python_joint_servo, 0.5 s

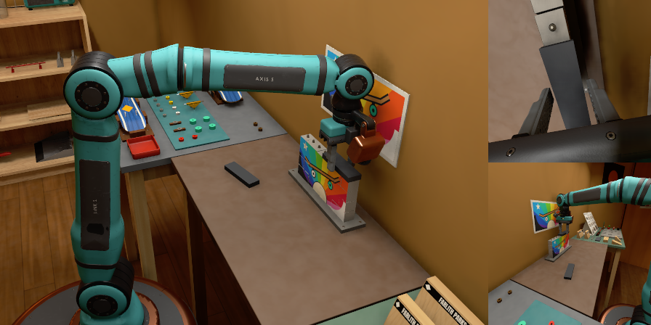R joints 28 2 93 0 85 72, 606 -289 146, 0 0 -100, 98 -17 0, 46. Camera -141 -1042 801, 45 72 -53, 85 -53 0
arm.servo_j([0.486, 0.032, 1.623, -0.002, 1.484, 1.260])
arm.gripper.move(0.046)

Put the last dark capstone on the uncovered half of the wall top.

arm.servo_j([0.470, 0.022, 1.590, -0.003, 1.523, 1.277])
arm.gripper.move(0.056)
